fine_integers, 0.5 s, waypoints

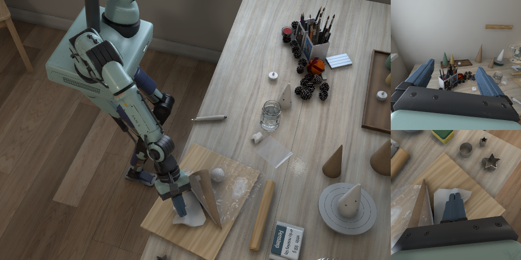R 412 -590 70, 38 -39 -83, -71 -70 0, 1. L 341 302 386, 97 -21 -8, -22 -96 -16, 94. Camera 676 -1213 1435, -19 55 -81, 95 30 -2
41228,-58952,7036,25916,-10898,7784,54,34059,30232,38572,22429,-4263,21065,9400

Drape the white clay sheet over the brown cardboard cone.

47285,-51682,13810,26732,-11230,6182,386,34058,30236,38554,22429,-4260,21061,9400
